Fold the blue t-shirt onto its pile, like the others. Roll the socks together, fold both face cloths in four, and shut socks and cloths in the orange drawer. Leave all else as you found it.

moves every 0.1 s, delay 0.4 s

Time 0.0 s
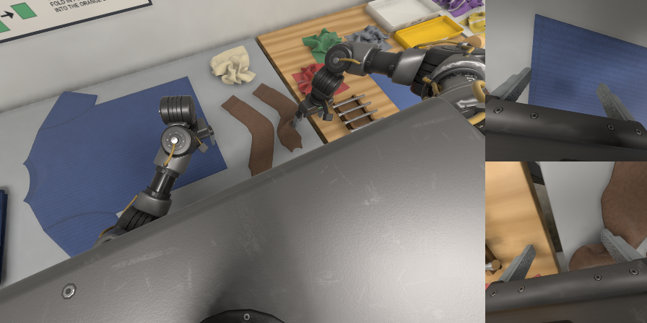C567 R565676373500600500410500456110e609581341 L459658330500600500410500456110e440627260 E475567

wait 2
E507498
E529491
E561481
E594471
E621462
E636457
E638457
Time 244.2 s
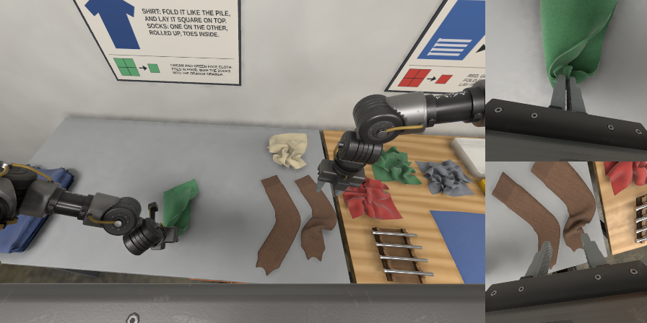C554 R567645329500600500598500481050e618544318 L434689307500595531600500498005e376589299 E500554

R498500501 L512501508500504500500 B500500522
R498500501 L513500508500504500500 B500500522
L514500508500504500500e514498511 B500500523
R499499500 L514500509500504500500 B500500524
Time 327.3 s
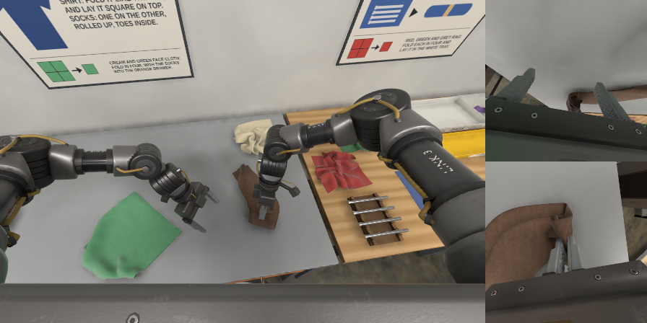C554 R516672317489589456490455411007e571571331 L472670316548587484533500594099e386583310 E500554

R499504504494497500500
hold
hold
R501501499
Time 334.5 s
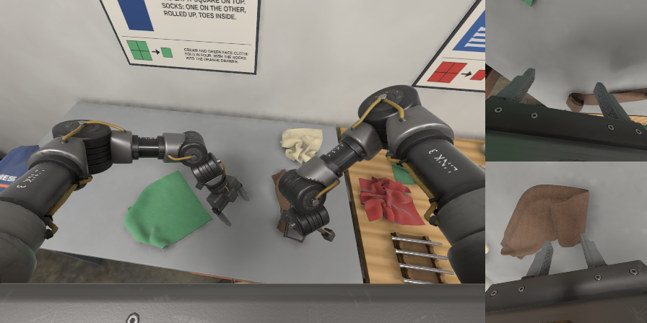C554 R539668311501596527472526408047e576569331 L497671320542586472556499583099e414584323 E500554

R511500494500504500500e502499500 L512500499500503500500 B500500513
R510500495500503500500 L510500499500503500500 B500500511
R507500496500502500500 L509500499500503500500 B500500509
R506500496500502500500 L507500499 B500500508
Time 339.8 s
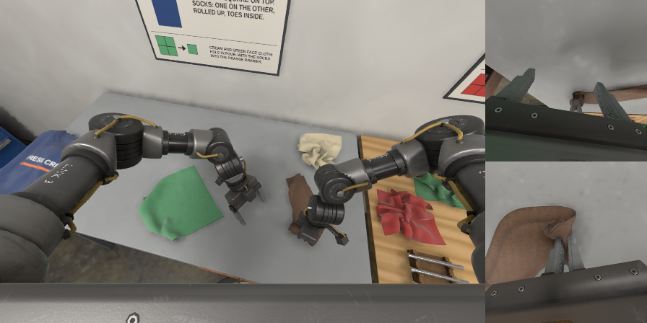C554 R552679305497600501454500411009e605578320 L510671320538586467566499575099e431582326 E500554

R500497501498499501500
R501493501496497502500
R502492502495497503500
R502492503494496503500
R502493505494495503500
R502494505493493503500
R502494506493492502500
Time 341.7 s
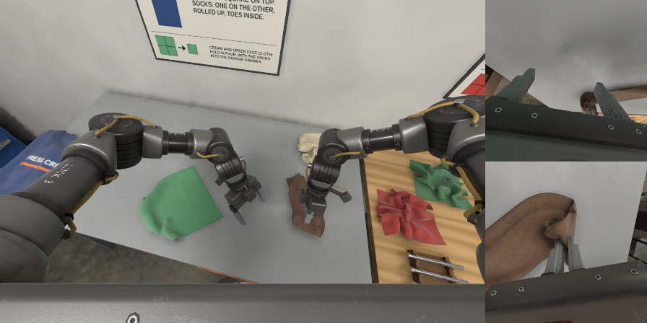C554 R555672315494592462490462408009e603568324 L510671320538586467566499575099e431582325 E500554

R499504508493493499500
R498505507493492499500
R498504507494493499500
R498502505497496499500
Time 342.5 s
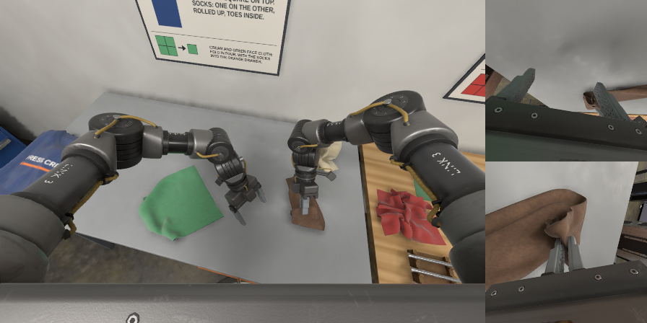C554 R554675322507582443510443419009e577572330 L510670320538586467566499575099e430582325 E500554

hold
R500497498501499501500
R501492495505498501500e517486501
R502491492508498501500
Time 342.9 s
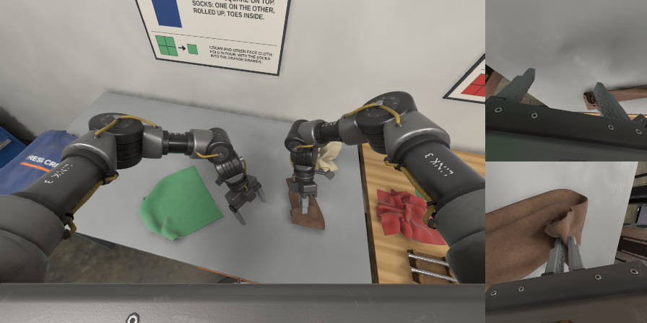C554 R554675323509581442512441420009e575572330 L510670320538586467566499575099e430582326 E500554

R502495490507499502500
R501499490506500502500
R500500492506500501500
R501502495505500501500
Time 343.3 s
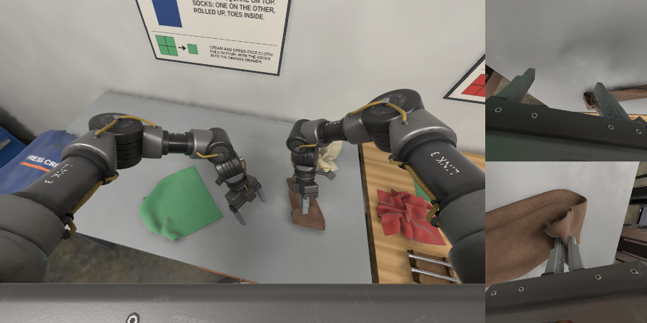C554 R555674322509582444513443419009e579570330 L510671320538586467566499575099e431582325 E500554

R500504498
R500506499
R500507500
R500506501499499499500e499509497
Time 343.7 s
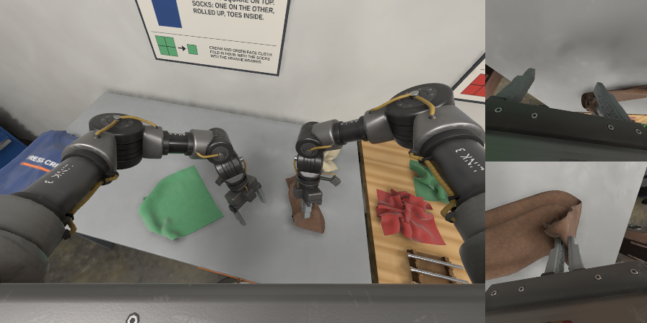C554 R555673318508589454515454413008e588567330 L510671320538586467566499575099e430583326 E500554

R500504502497499499500e494511499
R500502504495500499500e489508501
R498500507494500499500
R498500507494499499500
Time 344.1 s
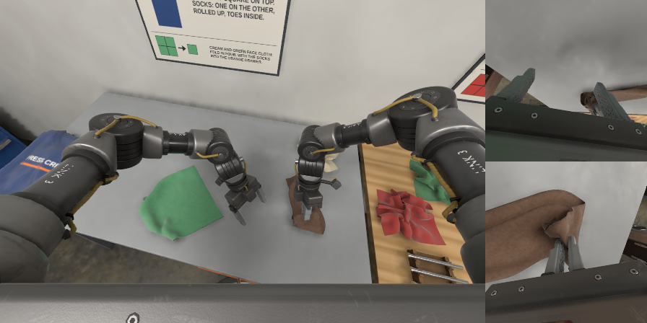C554 R555675318507589456515455412008e589568329 L510671320538586467566499575099e431583325 E500554

R498501508494499499500
R499501508495500499500
R499500507496500499500
R500500506496500499500
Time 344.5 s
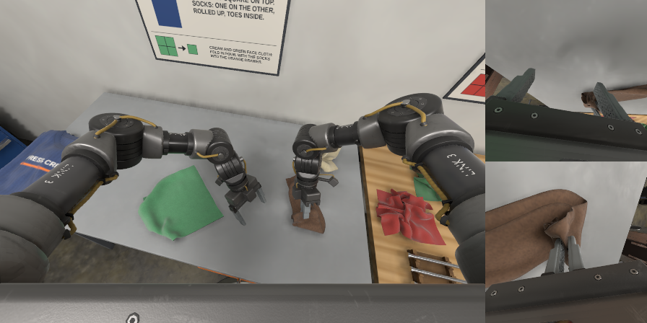C554 R555676319508587451515450414008e584572329 L510671320538586467566499575099e430583326 E500554

R499500506496500500500
R499500506496500500500
R499500505496500499500
R499500504
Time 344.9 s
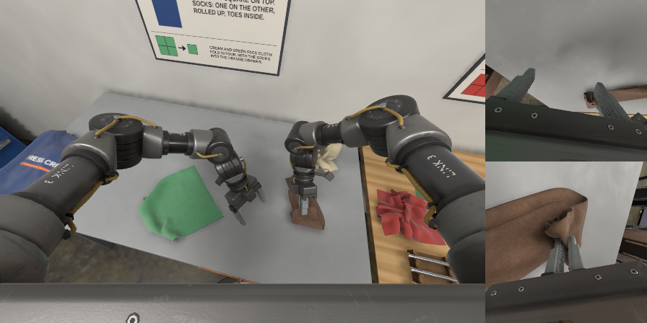C554 R554676323510582443514443419008e576574330 L510671320538586467566499575099e431583325 E500554

hold
hold
hold
hold
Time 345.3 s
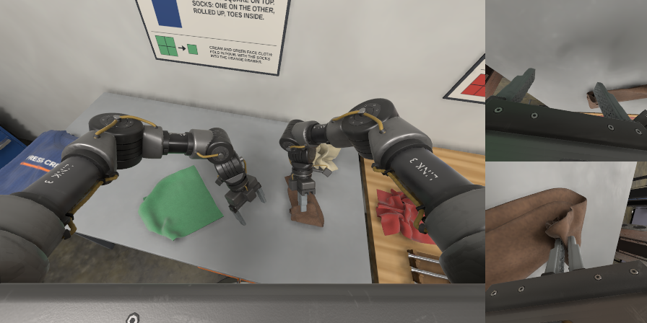C554 R554676326510578438513438423008e568576330 L510671320538586467566499575099e431583325 E500554

R500500501
R499500502499500500510
R499500503499500501507
R500500503500499501511
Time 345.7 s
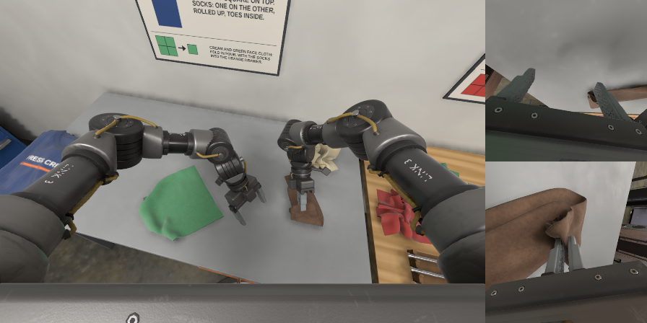C554 R554676326511578438513437423008e566577330 L510671320538586467566499575099e430583326 E500554

R500499505500499500500
R499498506500500500505
R498497505
R499496504501500500504
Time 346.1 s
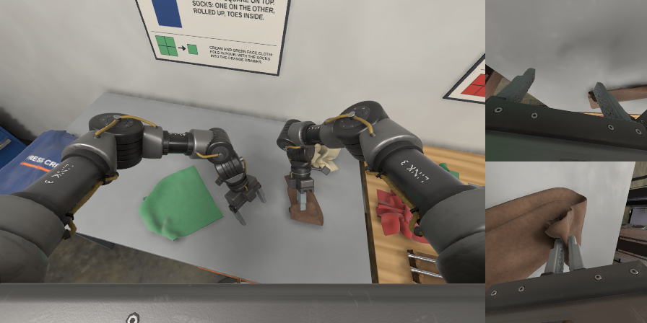C554 R554676327510577437513437424016e565577329 L510671320538586467566499575099e431583325 E500554

R500493503504500500500
R500490502508500501503
R500487502510500502500
R500485502510500502505
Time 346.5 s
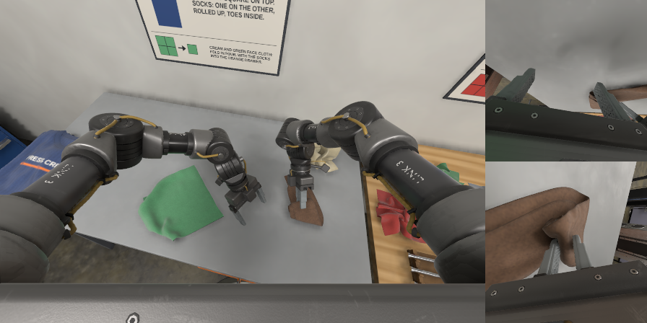C554 R553676329510577438514437424023e562577329 L510671320538586467566499575099e431583325 E500554

R500487501513500502500e536477500
R500490498515500502505
R500490494516500503500
R502492491516500503505
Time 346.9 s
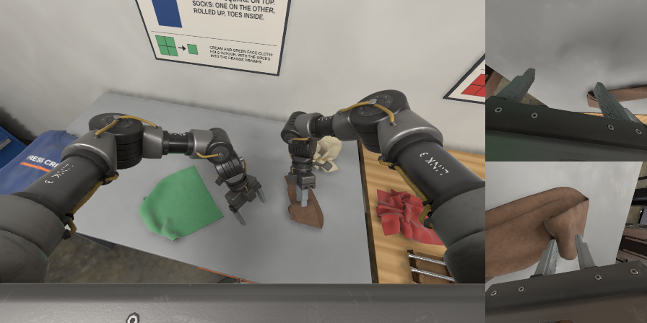C554 R553672330509584446514445418030e574571331 L510671320538586467566499575099e431583325 E500554

R502494490517500503500
R501496490517500503504
R501498491515500503500
R501500492514500502504
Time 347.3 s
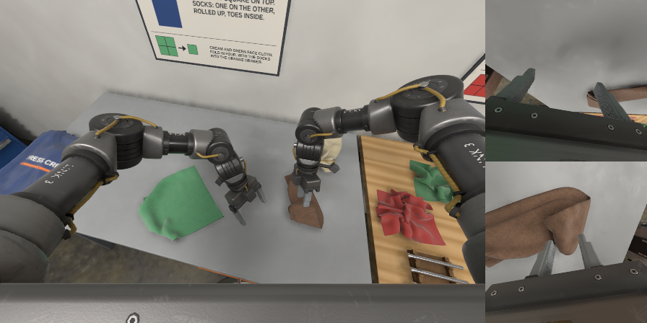C554 R553667330507592462516462409040e590562330 L510671320538586467566499575099e431583325 E500554

R501501492515500502500
R501501491515500502503
R501501491515500503500
R501501491514500502500
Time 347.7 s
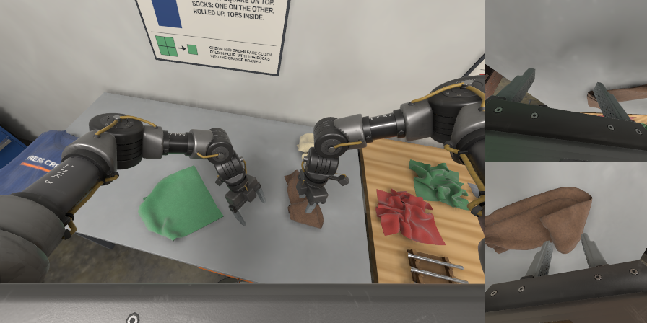C554 R554665326502599490517489402049e602560326 L510671320538586467566499575099e430583326 E500554

R501500495508500501500
hold
hold
R500501500500500500500
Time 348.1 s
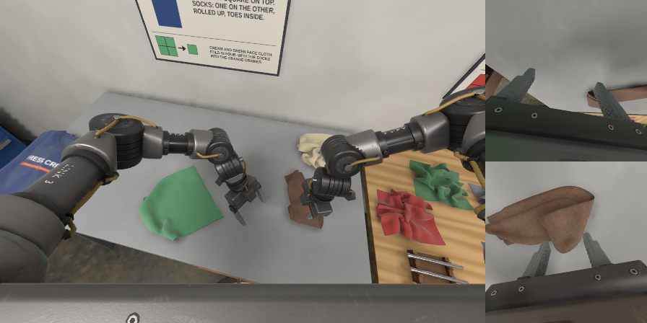C554 R554665322498599513517513402056e608563323 L510671320538586467566499575099e431583325 E500554

hold
hold
R498503507498499500500
R497507515495497499497e494497504
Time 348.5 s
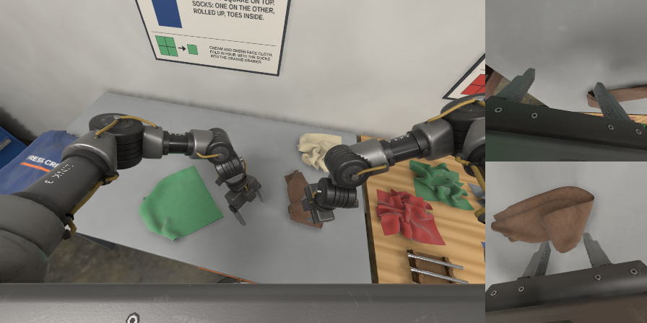C554 R555665321497598520517520403056e609565322 L510671320538586467566499575099e431583325 E500554

R497510515494497499500e493497505
R498510512494497499500e494501503
R499510508495498499500e494504502
R500511504496499499500
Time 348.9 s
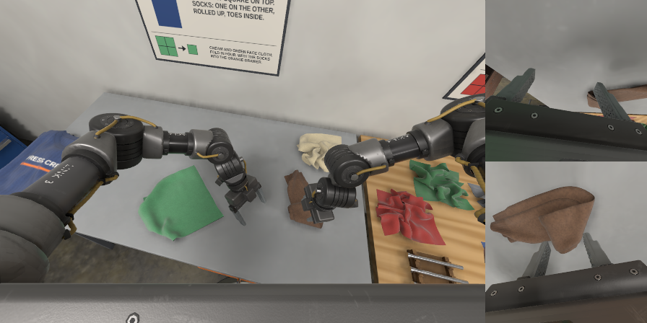C554 R554666322496598519517519403056e609565322 L510671320538586467566499575099e430583326 E500554

R500511502497499499500
R500511502497499499500
R500511501
R499511500
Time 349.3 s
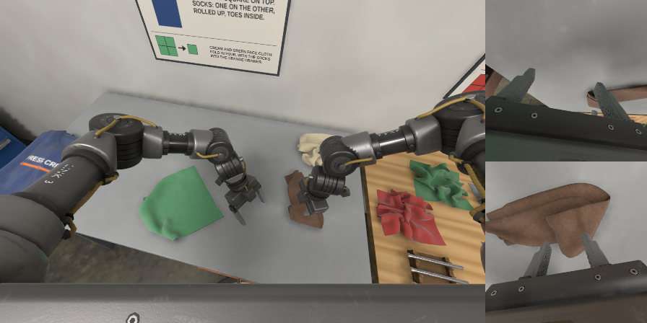C554 R554670327498600510522510403053e606566323 L510671320538586467566499575099e431583325 E500554

R500510500
R500509500
R500506500
R500502500
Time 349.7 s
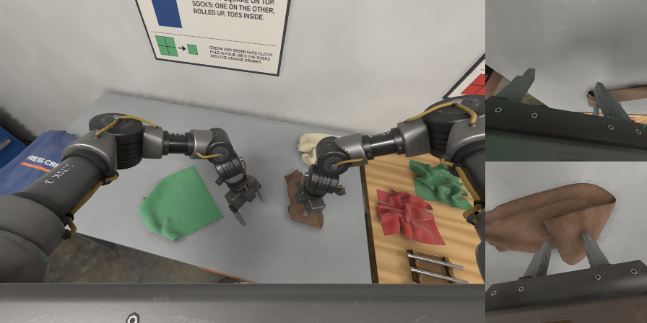C554 R554676328499600505523505403053e604569324 L510671320538586467566499575099e431583325 E500554

hold
hold
hold
R500500499499499500494
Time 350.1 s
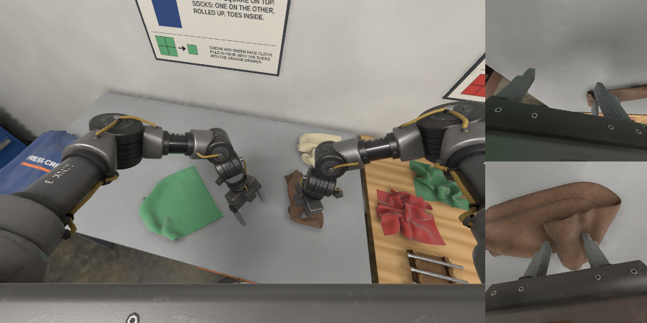C554 R553679328499600505523505403053e603572323 L510671320538586467566499575099e431583326 E500554

R499500498497499500487
R500499497496500499500
R500499497497500499487
R500500497497500499500
R500500496496500500494
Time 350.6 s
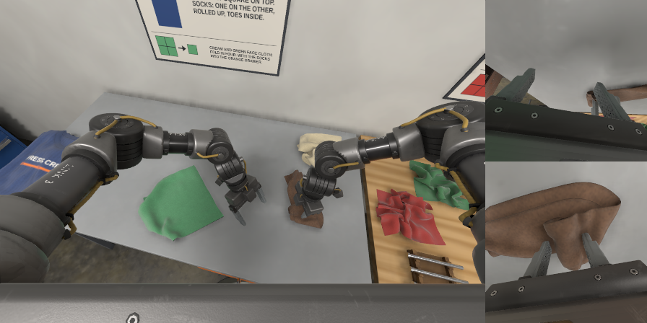C554 R553679328499600504524504403052e603572323 L510671320538586467566499575099e431583326 E500554

R501499496497500500500
R501500496497500499493
R501500496496500499500
R500500496496500499490
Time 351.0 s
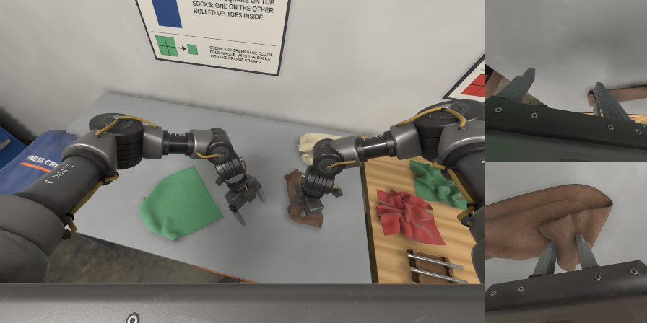C554 R553679327500600499524499403033e602571324 L510671320538586467566499575099e431583325 E500554

R501500496497500499500
R501500496497500499500
hold
hold
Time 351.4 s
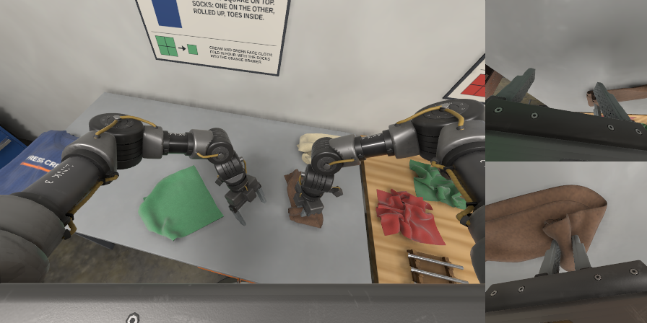C554 R554679325501600494524494403021e601571324 L510671320538586467566499575099e431583325 E500554

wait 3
R500496498497501500500
R501493497494502499500
R501492497493503498500
R501494496492503498500
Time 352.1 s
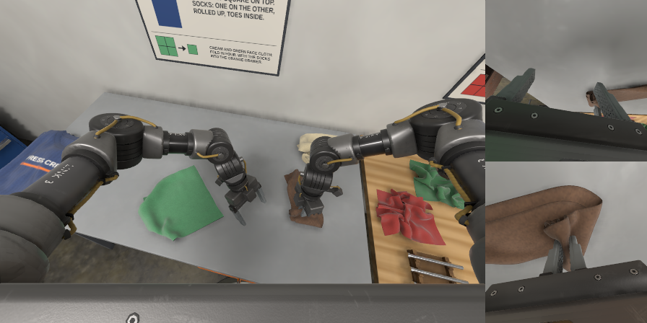C554 R554679324502599490524490403012e600571325 L510671320538586467566499575099e431583325 E500554

R501496494491503499500
R502497493489504499500
R503498491488504498500e492499503
R503499491488504498500
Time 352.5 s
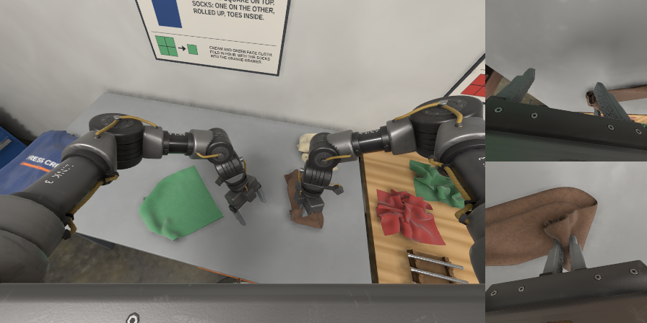C554 R555677323504599483521483404012e599570325 L510671320538586467566499575099e431583325 E500554

R503499491488505498500
R503498491487505499500
R503499491488504499500
R503500491489504499500
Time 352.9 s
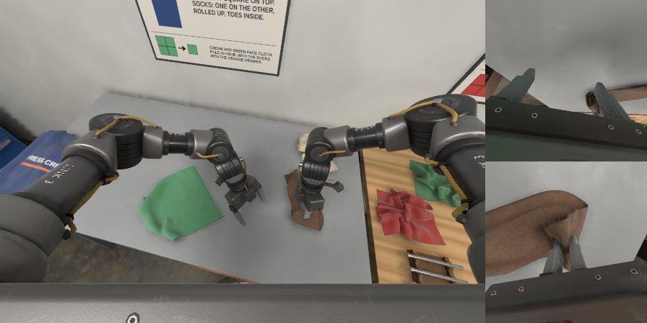C554 R555675320504595468515467407012e596570326 L510671320538586467566499575099e430583325 E500554

R502501491490503500500
R503502492490503500500
R503503492489504499500
R503503493490504499500
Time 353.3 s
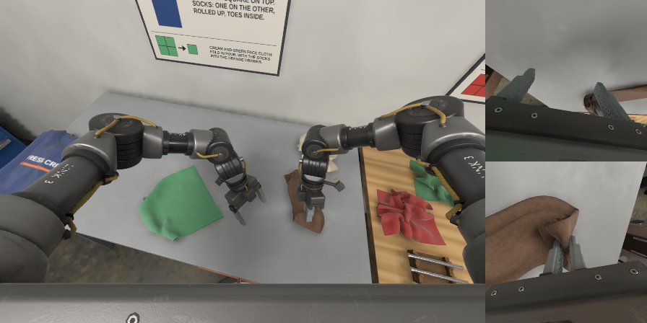C554 R557675316504587451508451413012e593572327 L510671320538586467566499575099e431583325 E500554

R501501496494502500500
hold
R500500499
hold
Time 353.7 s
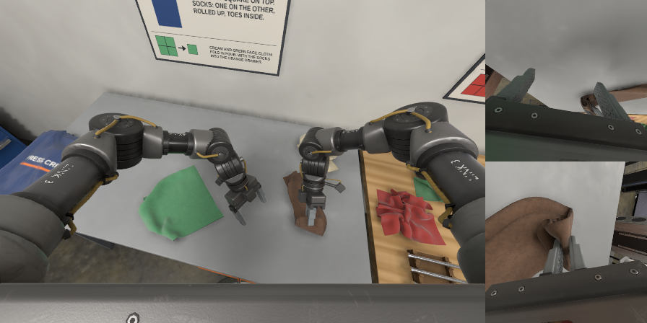C554 R558675312501578437503437422012e589576327 L510671320538586467566499575099e431583325 E500554

hold
hold
R501495499504500499500
R501491497509500499500
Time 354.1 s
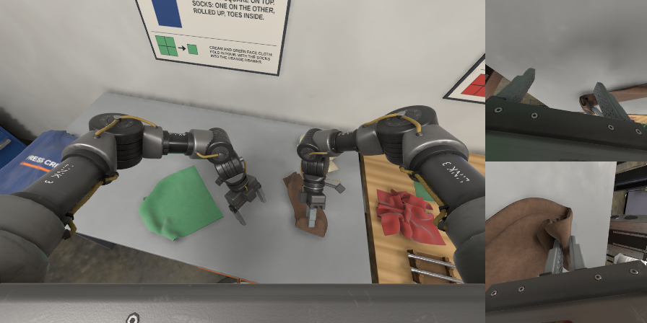C554 R558676311500574433501433426012e587578327 L510671320538586467566499575099e431583325 E500554

R500489497511500500500
R500489499512501500500
R500491500511501500500
R499492500509500500500
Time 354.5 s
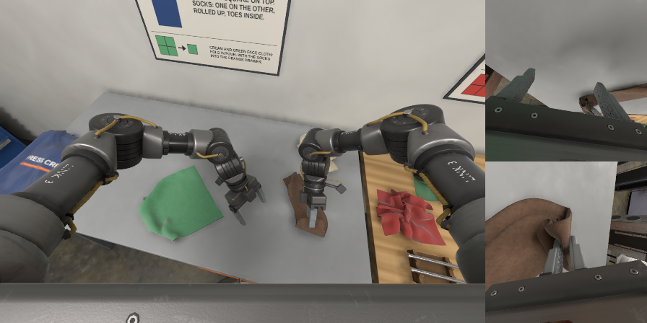C554 R559675311501577437501437423012e589577326 L510671320538586467566499575099e431583325 E500554

R499492501509500500500
R500492501508500500500
R500495500505500500500
hold
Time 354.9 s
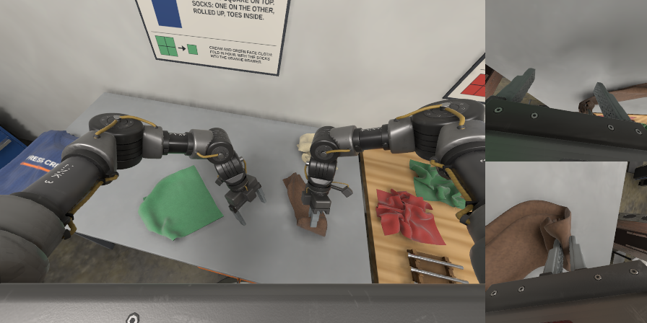C554 R559670310500587451500451413012e600571325 L510671320538586467566499575099e430583326 E500554

hold
R500500500
R500500500
R500500503
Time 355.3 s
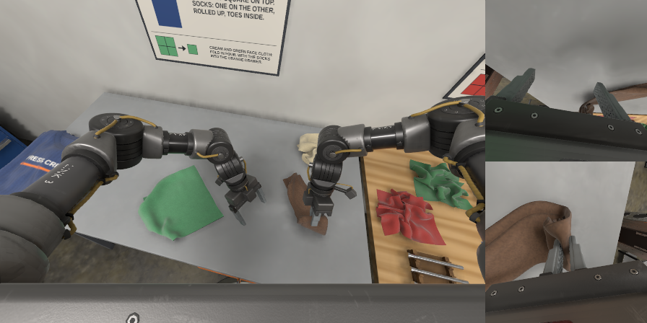C554 R559668311501591459500459409012e605568323 L510671320538586467566499575099e431583326 E500554

R500500507500499500500e495496503
R500501509500498501500e494495504
R499502509e493500504
R500504508498499500500
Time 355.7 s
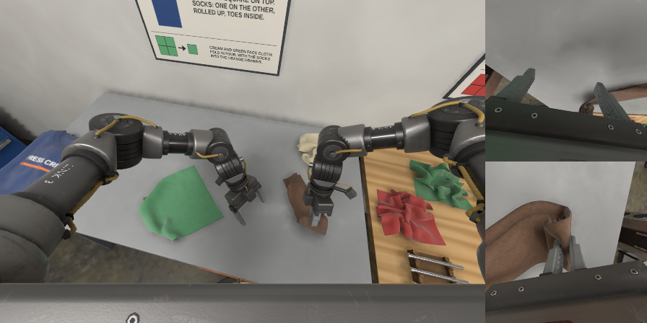C554 R559668311501591459500459409012e605568323 L510671320538586467566499575099e431583325 E500554

R500506508496499500500
R500507508495499500500
R500508508495499500500
R500508509494498499500
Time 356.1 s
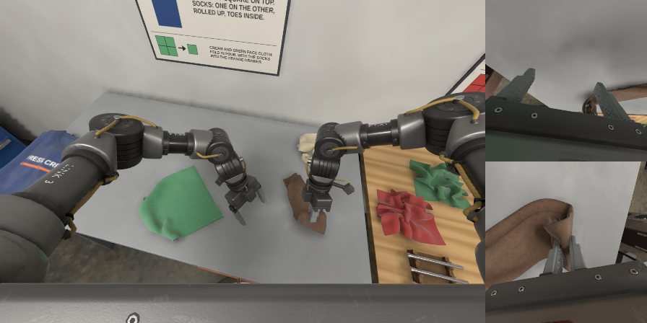C554 R558669315501591459502459409012e603567324 L510671320538586467566499575099e431583325 E500554

R500507509492498499500
R499506509491499500500
R499506508492499500500
R500505508493499499500
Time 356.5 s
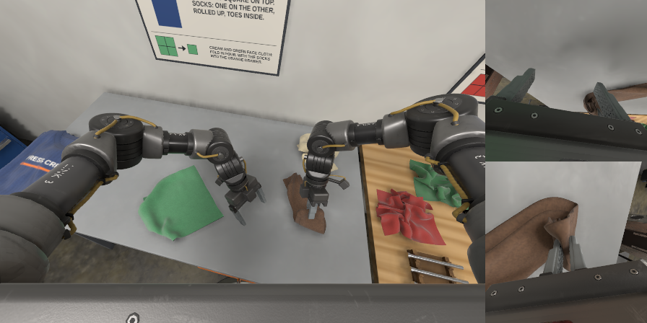C554 R558672318501588452504452413012e597570326 L510671320538586467566499575099e431583325 E500554

R501504508494500499500
R500503506494500499500
R500503505495500500500
R499501504497500500500
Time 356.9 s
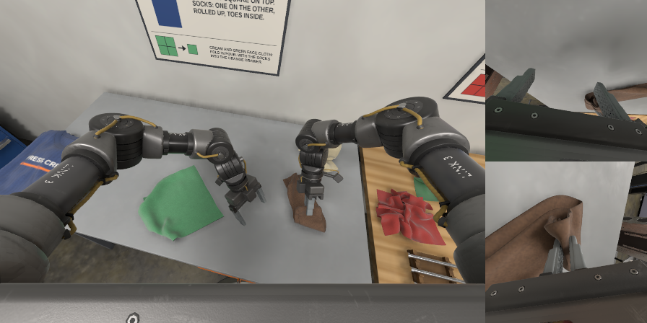C554 R558675322503581441505441420012e585574328 L510671320538586467566499575099e431583325 E500554

hold
hold
hold
hold
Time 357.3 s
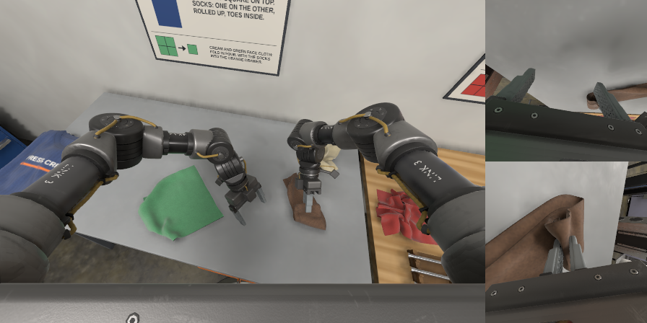C554 R558676325503575434505434425012e573578329 L510671320538586467566499575099e431583325 E500554

R500501501501500500504
R500502501501500500508
R500502501
R500501502500500499504
